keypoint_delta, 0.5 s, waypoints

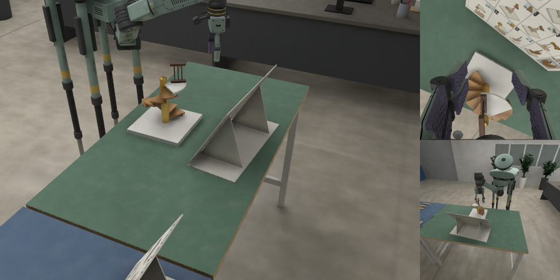R 29 625 1423, 0 100 1, 11 1 -99, 60. Base. Camera 947, 1 58 81, 100 -1 0

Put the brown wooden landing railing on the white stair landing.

R505502498502501499502500499 B500500500
